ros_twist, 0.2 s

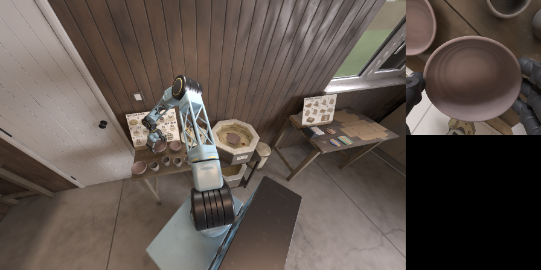R 754 -222 125, 1 -1 -100, 0 100 -1, 123, tips 0 -76 176, 30 64 178, 0 70 178, -30 64 178. Base. Head -52 46. Camera -10 139 1031, 42 -55 -72, -79 -61 0

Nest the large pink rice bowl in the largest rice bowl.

twist: {linear: {x: -0.044, y: -0.054, z: 0.229}, angular: {x: 0.00, y: 0.00, z: 0.00}}
gripper: {position: 0.108}
thumb: {thumb_x: 0.000, thumb_y: 0.000, thumb_z: 0.000}
index: {index_x: 0.000, index_y: 0.000, index_z: 0.000}
middle: {middle_x: 0.000, middle_y: 0.000, middle_z: 0.000}
ring: {ring_x: 0.000, ring_y: 0.000, ring_z: 0.000}
cmd_vel: {linear: {x: 0.000, y: 0.000}, angular: {z: 0.00}}
head: {pan: 0.00, tilt: 0.00}
